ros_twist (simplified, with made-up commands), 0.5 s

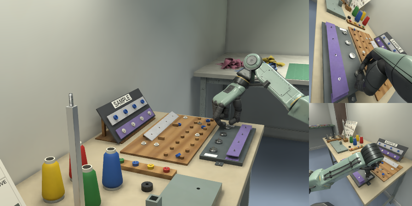R 567 -154 825, 1 -1 -100, 71 70 0, 6, tips 22 36 129, 25 70 131, 8 53 82, -13 49 73. Camera 345 1061 1272, 38 -88 -28, -92 -39 -1

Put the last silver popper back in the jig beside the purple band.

twist: {linear: {x: 0.071, y: -0.013, z: 0.043}, angular: {x: 0.00, y: 0.01, z: 0.42}}
gripper: {position: 0.019}
thumb: {thumb_x: 0.000, thumb_y: -0.010, thumb_z: 0.000}
index: {index_x: -0.003, index_y: 0.019, index_z: 0.000}
middle: {middle_x: 0.000, middle_y: 0.000, middle_z: 0.011}
ring: {ring_x: 0.000, ring_y: -0.002, ring_z: 0.013}
